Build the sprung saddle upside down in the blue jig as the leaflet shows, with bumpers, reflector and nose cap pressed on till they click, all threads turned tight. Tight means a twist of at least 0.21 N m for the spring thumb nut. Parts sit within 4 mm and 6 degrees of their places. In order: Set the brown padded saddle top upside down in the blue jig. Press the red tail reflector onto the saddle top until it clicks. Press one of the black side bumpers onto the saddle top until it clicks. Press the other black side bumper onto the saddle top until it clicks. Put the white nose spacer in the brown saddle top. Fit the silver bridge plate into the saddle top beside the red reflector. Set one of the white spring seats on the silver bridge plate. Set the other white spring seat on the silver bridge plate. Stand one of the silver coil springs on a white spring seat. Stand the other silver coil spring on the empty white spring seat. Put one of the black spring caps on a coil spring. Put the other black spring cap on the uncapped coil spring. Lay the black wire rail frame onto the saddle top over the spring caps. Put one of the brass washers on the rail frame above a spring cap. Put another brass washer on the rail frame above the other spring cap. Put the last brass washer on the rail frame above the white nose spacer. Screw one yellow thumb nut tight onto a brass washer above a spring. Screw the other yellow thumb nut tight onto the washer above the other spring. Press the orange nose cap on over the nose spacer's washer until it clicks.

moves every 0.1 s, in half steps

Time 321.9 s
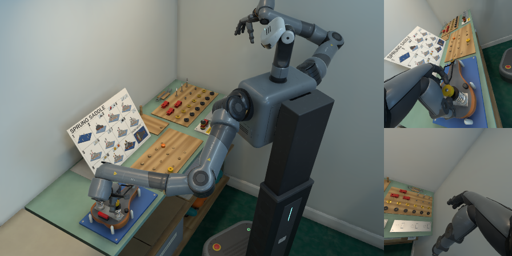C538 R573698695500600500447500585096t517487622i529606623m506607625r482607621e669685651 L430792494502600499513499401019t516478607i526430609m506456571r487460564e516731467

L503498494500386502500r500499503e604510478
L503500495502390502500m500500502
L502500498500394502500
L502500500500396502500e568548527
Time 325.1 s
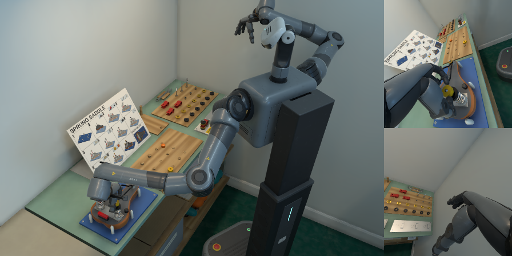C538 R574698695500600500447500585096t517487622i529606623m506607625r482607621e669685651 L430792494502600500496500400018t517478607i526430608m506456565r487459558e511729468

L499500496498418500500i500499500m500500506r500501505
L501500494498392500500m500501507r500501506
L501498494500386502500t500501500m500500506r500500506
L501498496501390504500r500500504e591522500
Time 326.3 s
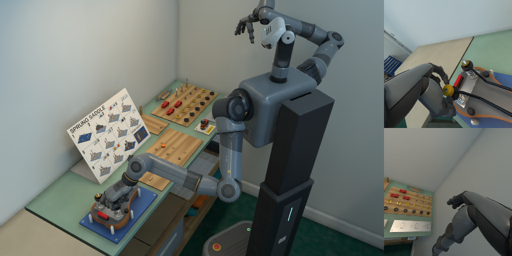C538 R573699695500600500447500585096t517487622i529606623m506607625r482607621e669685651 L431791493500600501587499549015t517476607i526432609m506456575r487460566e540758486

Li499504500
Lt500503500i499504500
Lt501499499i500503499m500500499
Lt501491497i499509496m500500497r500500498
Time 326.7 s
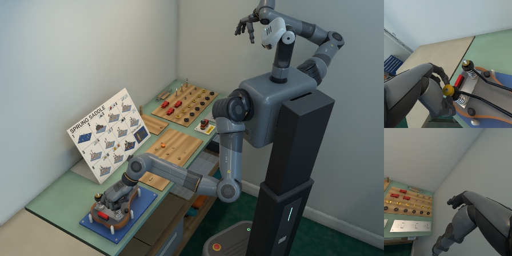C538 R574698695500600500447500585096t517487622i529606623m506607625r482607621e669685651 L431791493500600501587500549014t517476607i526435609m506456575r487460566e540758486

Lt502485495i499513493r500500497
L500498500500516500500t501491497i500508496m500500497
L498498500500542500500t501491497i499509496m500500497r500500497
L498498498500558500500m500500497r500500497
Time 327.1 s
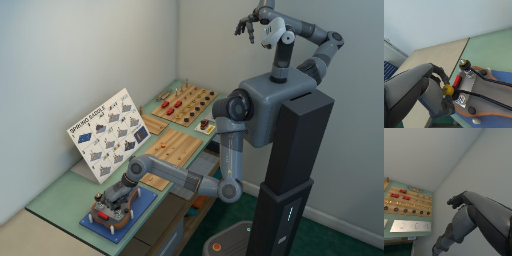C538 R573698695500600500447500585096t517487622i529606623m506607625r482607621e669685651 L431792493500600501593499536010t517473607i526436608m506456571r487460563e542755483

L498498498500564500500t501490497i499510496m500500497
L498498500500564500500t501489496i499511495m500500497r500500497
L498498500502564500500t501488496i499513494m500500497
L498498500502564500500t501486495i499515493m500500497r500499497
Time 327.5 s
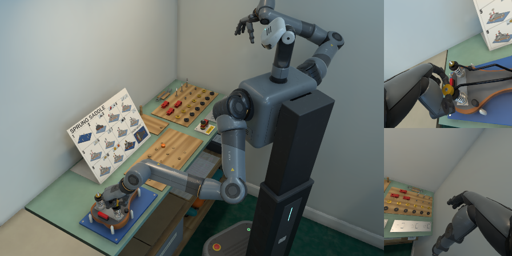C538 R573698695500600500447500585096t517487622i529606623m506607625r482607621e669685651 L431792493501600500599499489009t518472607i526436608m506456567r487460560e542744472

L500498502500564500500t502484494i499516492m500500497e480446460
L500500502500564500500r500499498e475470479
L500500500502564500500t502483493i499517491m500499498r500499498
L500500502502564500500t501483493e460478487
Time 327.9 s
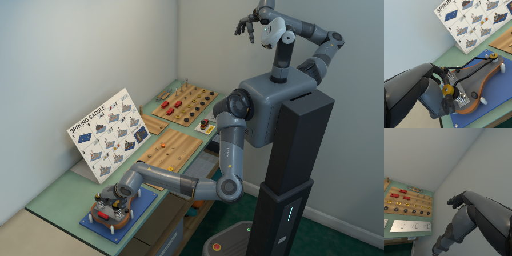C538 R574698695500600500447500585096t517487622i529606623m506607625r482607621e669685651 L430792493501600500583499444009t518472607i525437608m506456564r487458557e536736465

L498500502500564500500
L498498502500564500500
L500498502502564500500
L500498502502548500500
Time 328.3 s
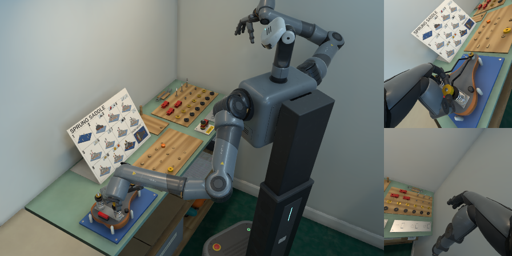C538 R574698695500600500447500585096t517487622i529606623m506607625r482607621e669685651 L430792493501600500548500412009t518472607i525437608m506455564r487458556e526732465

L500498502500522500500
hold
L502498500500502500500
hold
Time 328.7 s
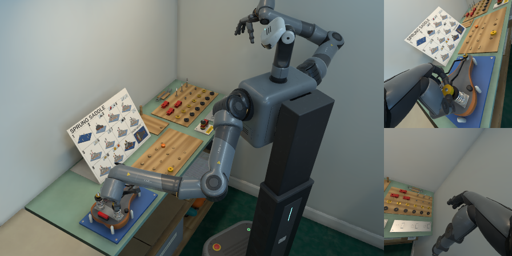C538 R573698695500600500447500585096t517487622i529606623m506607625r482607621e669685651 L430792494501600500540500408009t518472607i525437608m506455564r487458556e523732465

hold
L502498500500510500500
L502498500500522500500
L502498500500530500500
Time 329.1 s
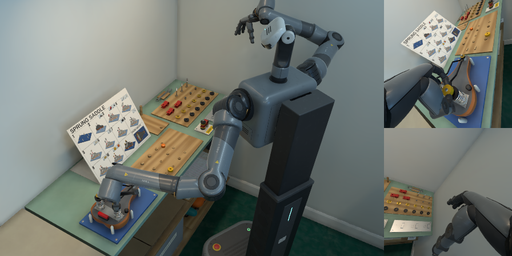C538 R573698695500600500447500585096t517487622i529606623m506607625r482607621e669685651 L430792494501600500530499405009t518472607i525437609m506455564r487458556e521732465

L500498500500532500500
L500498500500524500500
hold
L502498500500504500500
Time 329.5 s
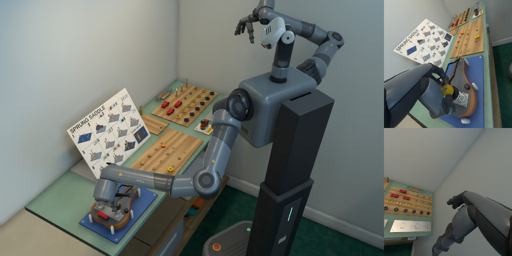C538 R573698695500600500447500585096t517487622i529606623m506607625r482607621e669685651 L430792494501600500518499402010t518472607i525437609m506455564r487458556e517731466

hold
hold
L502498502500514500500
L504496501500528500500
L502498502500532500500
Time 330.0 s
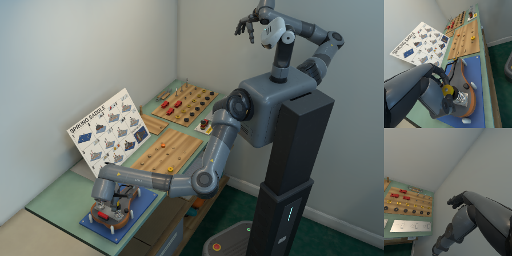C538 R573698695500600500447500585096t517487622i529606623m506607625r482607621e669685651 L430792494501600499508499400010t518472608i525437609m506455564r487458556e515731467

L502498502502530500500
L502496502502520500500
L502496500500508500500
hold
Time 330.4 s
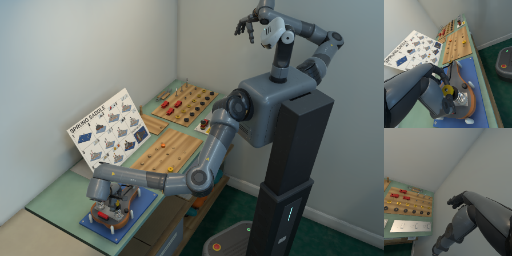C538 R573698695500600500447500585096t517487622i529606623m506607625r482607621e669685651 L430792494501600500495500400010t519472608i525437609m506455564r487458556e511730468

hold
L502496500500514500500
L502496502500528502500
L502496502500532502500t499482492i499517491r500499500
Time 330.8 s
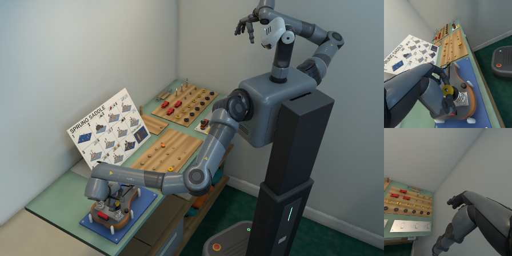C538 R573698695500600500447500585096t517487622i529606623m506607625r482607621e669685651 L430792494501600500483500401010t519472608i525437609m506455564r487458556e509730469

L502496502500530500500
L504496499500518500500
L502496500500508500500
hold
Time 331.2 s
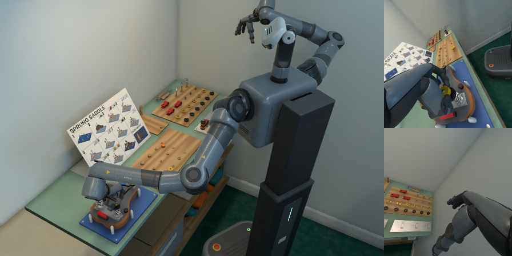C538 R574698695500600500447500585096t517487622i529606623m506607625r482607621e669685651 L431791493501600500472500404007t515471607i525440608m506455564r486457556e506729470

Lt504482492i499515492
L495500505500502500500
L495498507498512500500
L493500507498522500500
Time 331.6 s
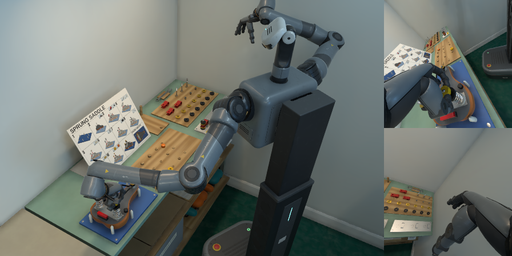C538 R574698695500600500447500585096t517487622i529606623m506607625r482607621e669685651 L431791493501600499466499406006t516470607i525440608m506455564r486457556e505729470

L493500507500528500500
R498502502 L495500509500528500500
L495502507500518500500
L495502507500508500500
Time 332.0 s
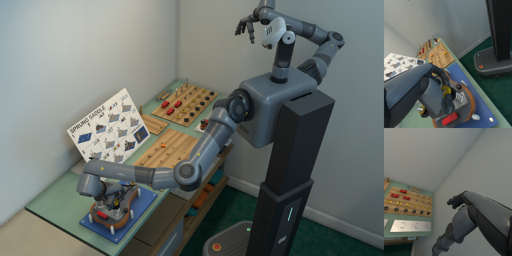C538 R574698695500600500447499585096t517487622i529606623m506607625r482607621e669685651 L431791493501600499452500412007t518471607i525439608m506455564r486457556e501728473

R498500502
hold
L495502507500498500500
L495502507500486500500
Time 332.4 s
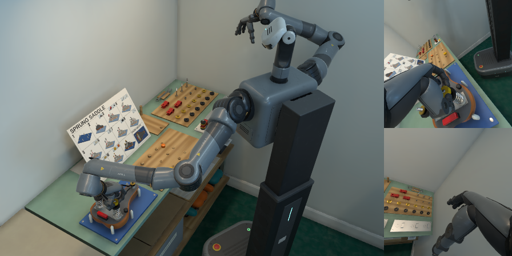C538 R574698695500600500447500585096t517487622i529606623m506607625r482607621e669685651 L431791493501600499454500411006t518471607i525439608m506455564r486457556e501728473

L495504509500474500500t500487494i499512494
L495504509500480500500t500495498i500504498
L495502507500492500500t501500500i500499500
Lt501501500i500499500
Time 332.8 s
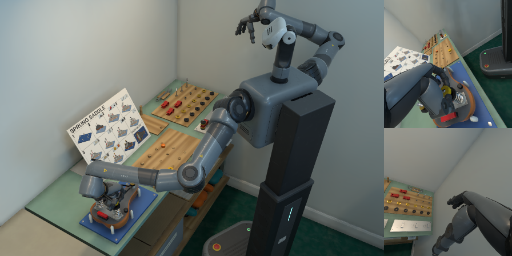C538 R574698694499600500447499585096t517487622i529606623m506607625r482607621e669685651 L431791494501600499464500407008t518472607i525438608m506455564r486457556e503729472

R495502505 Lt501502500i500499500
Lt500503500i500498500
Lt499506501i501493500m500500502r500501502
Lt498508500i501490500m500501505r500501505
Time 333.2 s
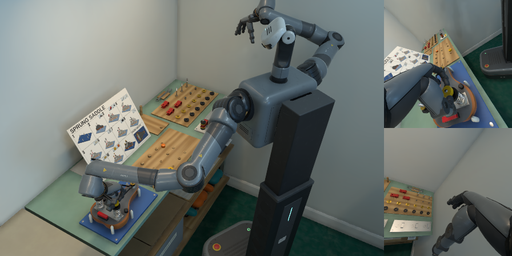C538 R574698695500600500447500585096t517487622i529606623m506607625r482607621e669685651 L430791494501600499464500407016t518477608i526433609m506455565r486458557e503729472

Lt498508500i501492500m500500506r500501505
R500500500 Li500497500m500500506r500501505
R500500498 L502500498t500499500m500500506r500501505
Lt500496499r500501505
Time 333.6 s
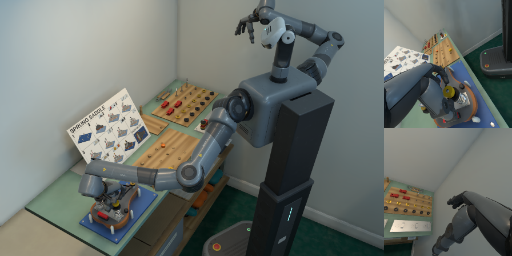C538 R574698695500600500447500585096t517487622i529606623m506607625r482607621e669685651 L430791495501600499464500407023t517482608i526428609m506456572r487459564e503729472

Lm500500503
Lt500498500
Lm500500501
R502500502 L500500502
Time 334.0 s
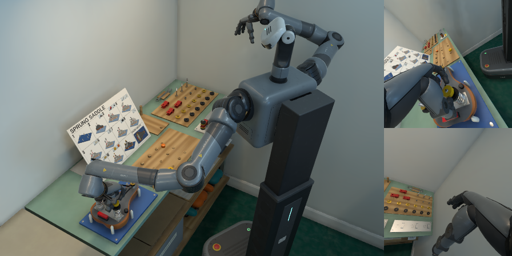C538 R573698695500600500447500585096t517487622i529606623m506607625r482607621e669685651 L430791494501600499464500407020t517479608i526428609m506456574r487459566e503729472

hold
L500496500t500502500i500498500
R500500500 L500482500e501490494
L500466502t500502500e503484490
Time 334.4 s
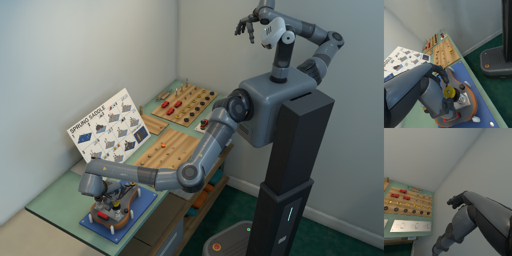C538 R573698695500600500447500585096t517487622i529606623m506607625r482607621e669685651 L430789494501600499464500407022t517481608i526427609m506456575r487459566e503728471

L505454507i500499500e508482487
L512450516500504500500e510484486
L528474543500518500500e509494491
L542502567500532500500e506504497
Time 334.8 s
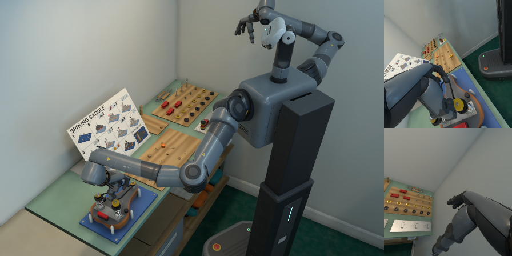C538 R574698695500600500447500585096t517487622i529606623m506607625r482607621e669685651 L435782501501600499455499410023t517481608i526426609m506456575r487459566e505725468

L549522580500538500500e503510504
L552532584500538498500
L554536585502538498500
L554534583502538500500
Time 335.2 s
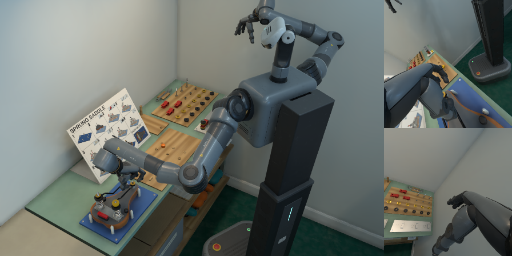C538 R573698695500600500447500585096t517487622i529606623m506607625r482607621e669685651 L446788519501600498431500427023t517481608i526426609m506456575r487459566e505728470

L554532583502538500500
L554532583502538500500
L554534585500538500500
L554534583500538500500
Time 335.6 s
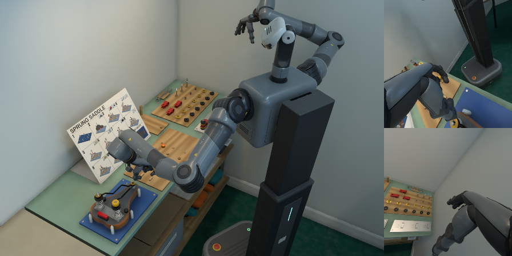C538 R574698695500600500447500585096t517487622i529606623m506607625r482607621e669685651 L458796538501600498413500450023t517481608i526426609m506456575r487459566e502731474

L554534583502538500500
L554532583502538500500
L554532583500536500500
L554532583500536500500
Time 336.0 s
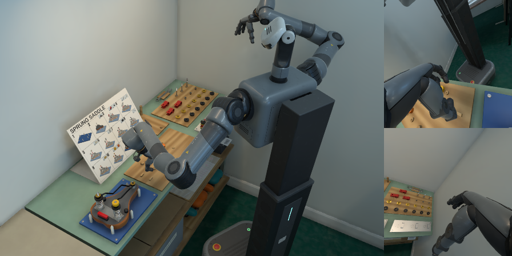C538 R574698695500600500447500585096t517487622i529606623m506607625r482607621e669685651 L470803556500600498403500477023t517481608i526426609m506456575r487459566e495736483

L554532583502536500500
L552532582502536500500
L546530572502532500500
L538528559502528500500
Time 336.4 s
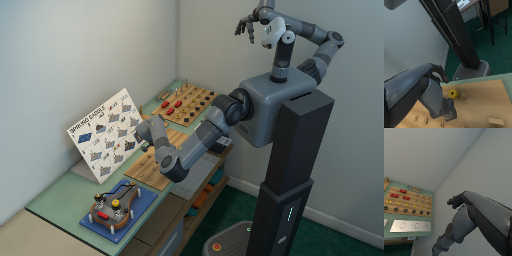C538 R574698695500600500447500585096t517487622i529606623m506607625r482607621e669685651 L481810573500600499400500503023t517481608i526426609m506456575r487459566e489743497

L525526537500518500500
L512524516
L505520505502502500500
L502510502
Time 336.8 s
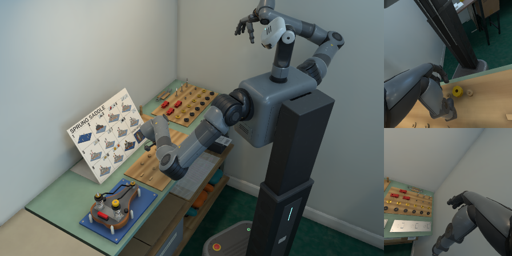C538 R574698695500600500447500585096t517487622i529606623m506607625r482607621e669685651 L484815577500600499400500509023t517481608i526426609m506456575r487459566e488746504

L500504500500500500500
hold
hold
hold
hold
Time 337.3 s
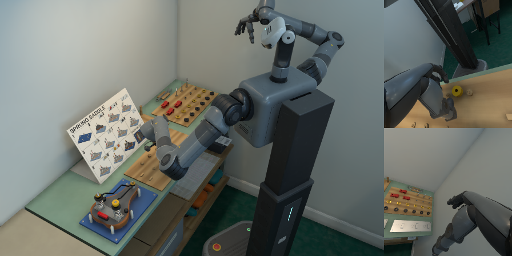C538 R574698695500600500447500585096t517487622i529606623m506607625r482607621e669685651 L484815577500600499400500509023t517481608i526426609m506456575r487459566e488747504

L501508490
L500518482
L498520484
L499518490
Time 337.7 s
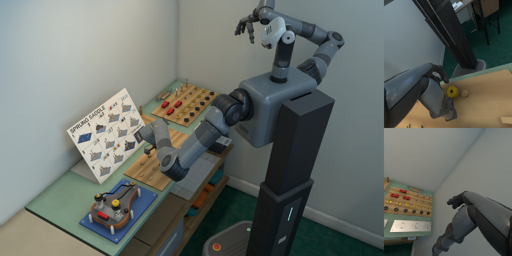C538 R574698695500600500447500585096t517487622i529606623m506607625r482607621e669685651 L483818574500600499400500509023t517481608i526426609m506456575r487459566e489747502

L499518494
L500516498
L500510500
hold
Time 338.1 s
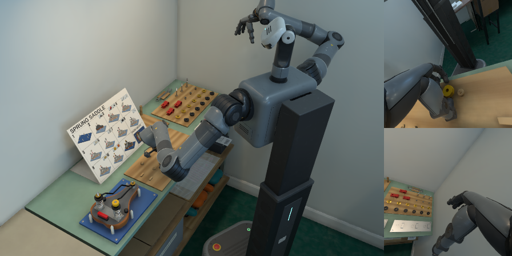C538 R574698695500600500447500585096t517487622i529606623m506607625r482607621e669685651 L483822574501600499400501509023t517481608i526426609m506456575r487459566e490747503

hold
Lt500497500i500503500
Lt500495500i499505500
hold
Li499505500
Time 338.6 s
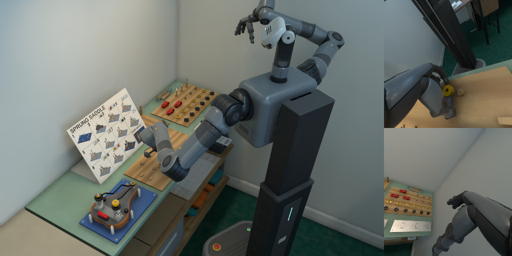C538 R574698695500600500447500585096t517487622i529606623m506607625r482607621e669685651 L483822574500600499400500509017t517477608i526430609m506456575r487459566e489747503

Lt500498500i499505500
hold
Lt500498500i499505500
Lt500497500i500500501
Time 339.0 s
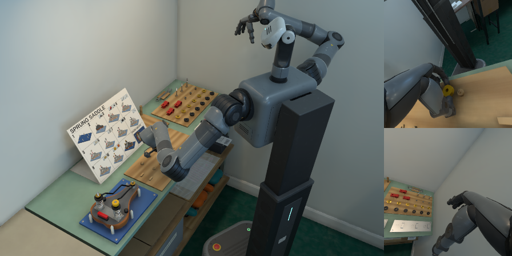C538 R574698695500600500447500585096t517487622i529606623m506607625r482607621e669685651 L483822574500600499400500509013t517476608i526435609m506456575r487459566e489747503

Lt501499499i500502499
Lt501495498i500505497m500500497r500500497
Lt501493497i499509495
Lm500500497
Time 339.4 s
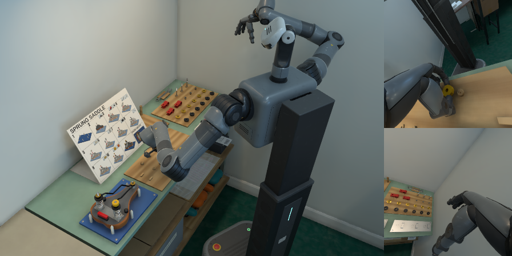C538 R574698695500600500447500585096t517487622i529606623m506607625r482607621e669685651 L483822574500600499400500509011t517474607i526436608m506456573r487459564e489747503

Lt501491498i499509497m500500497r500500497
Lm500500497
Lm500500497r500500497
L500498500t502492497m500500497r500500497
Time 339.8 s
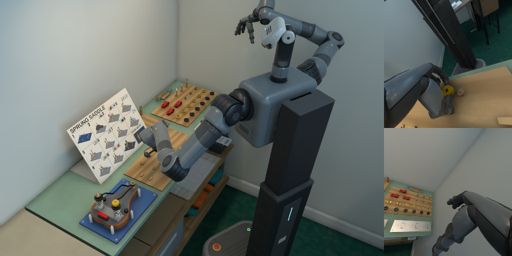C538 R574698695500600500447500585096t517487622i529606623m506607625r482607621e669685651 L483822574500600499400500509010t516473608i525437609m506456569r487459561e489747503

L500486500
L500472498500498500500m500500497r500499497
L493466491500486500500
L483468482500472500500m500500497r500499498
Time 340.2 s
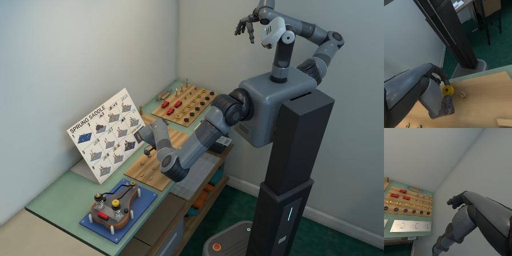C538 R574698695500600500447500585096t517487622i529606623m506607625r482607621e669685651 L483817573500600499400500505010t516473608i525437609m506456566r487458558e489745500

L472474474502458500500
L467480468502450500500
L465484464500446500500
L465484466500446500500
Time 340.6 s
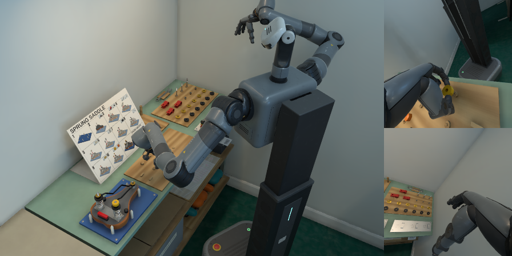C538 R573698695500600500447500585096t517487622i529606623m506607625r482607621e669685651 L476812566500600500405500469010t516473608i525437609m506456564r487458557e494742490

L465482466500446500500
L465484466500446500500
L467484464500446500500
L467484464500446500500
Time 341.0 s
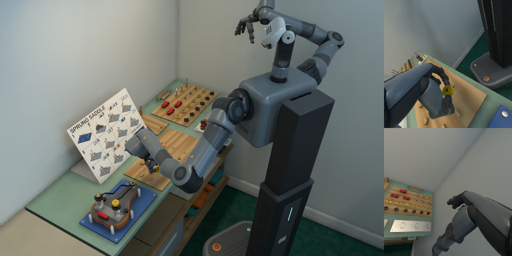C538 R574698695500600500447500585096t517487622i529606623m506607625r482607621e669685651 L468808559501600500426500433010t516473608i525437609m506456564r487458557e502740480

L465484466500446500500
L465484466500446500500
L465484466500446502500
L465484466500446502500
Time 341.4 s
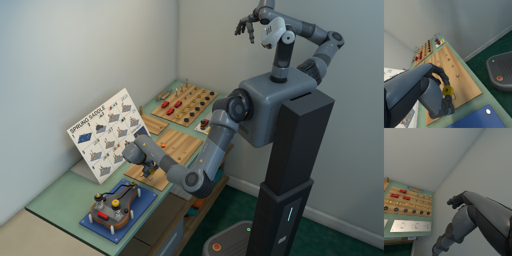C538 R573698695500600500447500585096t517487622i529606623m506607625r482607621e669685651 L460804551501600500460500409010t516473608i525437609m506456564r487458557e511739474

L465482466500448500500
L467482466500448500500
L465484464500446500500
L465484466500446502500
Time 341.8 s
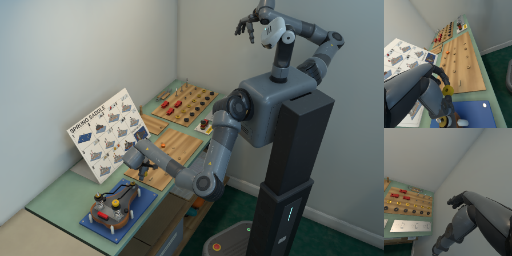C538 R574698695500600500447500585096t517487622i529606623m506607625r482607621e669685651 L453801544501600500499500400010t516473607i525437609m506456564r487458557e520739470

L465484466498446502500
L467484466498446500500
L465482466500446500500t503492497i499510495m500499499r500499499
L465484466500446500500
